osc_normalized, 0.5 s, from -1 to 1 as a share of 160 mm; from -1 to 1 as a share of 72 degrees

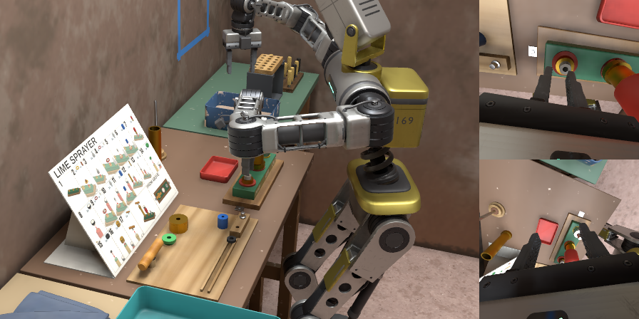R 334 -335 292, 0 0 -100, -97 -23 0, 64. L 320 -40 102, 0 0 -100, -42 -91 0, 23. Base. Camera 444 1630 1021, -5 -88 -47, -100 4 4

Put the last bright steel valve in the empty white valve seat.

[0.000, 0.000, 0.000, 0.000, 0.000, 0.000, -0.16, 0.077, 0.612, -0.095, 0.000, 0.000, 0.000, 0.58, 0.000, 0.000, 0.000]
